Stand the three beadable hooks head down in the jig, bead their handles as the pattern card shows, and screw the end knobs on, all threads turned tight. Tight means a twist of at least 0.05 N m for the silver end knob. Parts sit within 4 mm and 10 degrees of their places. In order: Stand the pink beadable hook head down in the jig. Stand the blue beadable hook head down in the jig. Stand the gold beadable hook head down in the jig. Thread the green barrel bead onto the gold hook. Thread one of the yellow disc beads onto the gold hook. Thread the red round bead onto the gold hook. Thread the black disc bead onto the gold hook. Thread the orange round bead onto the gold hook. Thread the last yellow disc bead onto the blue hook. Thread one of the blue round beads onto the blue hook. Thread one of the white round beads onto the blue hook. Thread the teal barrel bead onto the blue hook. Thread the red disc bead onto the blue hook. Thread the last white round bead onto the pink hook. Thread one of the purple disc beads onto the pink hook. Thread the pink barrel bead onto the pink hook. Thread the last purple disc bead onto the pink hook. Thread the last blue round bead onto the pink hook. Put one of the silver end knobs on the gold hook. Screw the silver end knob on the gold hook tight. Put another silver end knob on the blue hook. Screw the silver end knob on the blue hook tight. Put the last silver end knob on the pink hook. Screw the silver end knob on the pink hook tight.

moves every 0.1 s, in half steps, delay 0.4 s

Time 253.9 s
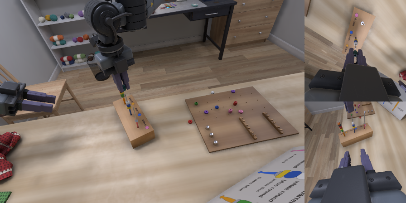C546 R413582332583552520524500403030e322479342 L469583346501600499419500441012e514525422

L500532500
L500532500
L500538500
L500542500500500500517
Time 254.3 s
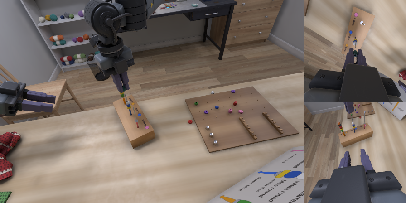C546 R413582332583552520524500403030e322479342 L468584346500600499419500441012e514525421

L497526500
hold
L500500500
hold
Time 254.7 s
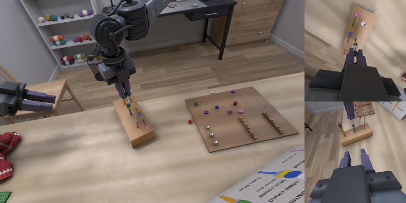C546 R413582332583552520524500403030e322479342 L468592346500600500419500441012e518525418

hold
hold
hold
L500478500
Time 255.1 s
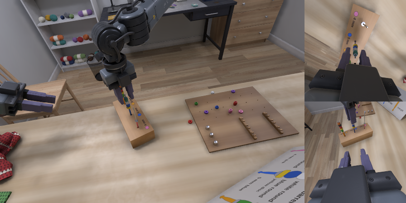C546 R413582332583552520524500403030e322479342 L468595346500600500419500441029e519525417

L503454500501498502500
L517442499501488502500
L539442497500478500500
L566464496500472497500
L584494497502468499500
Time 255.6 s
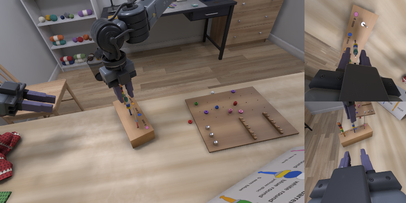C546 R414582332583552520524500403030e322479342 L468592346500600500419500441029e519525417

L590518495500466500500
L586532496500466500500
L580546495499466498500
L570558495499466498500
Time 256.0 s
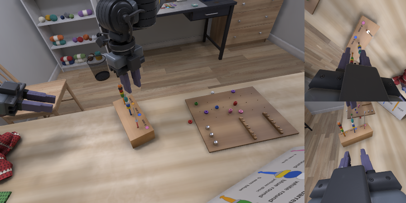C546 R413582332583552520524500403030e322479342 L479582345500600500431500428029e513524426

L566564496500466500500
L563568496500466500500e516502488
L562570497500466500500
L563568496499466498500
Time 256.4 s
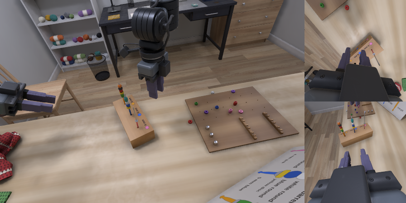C546 R413582332583552520524500403030e322479342 L497590344500600500452500412029e513523431

L559568497500468500500
L559564497500470500500
L547552495499476498500
L533536499499484498500
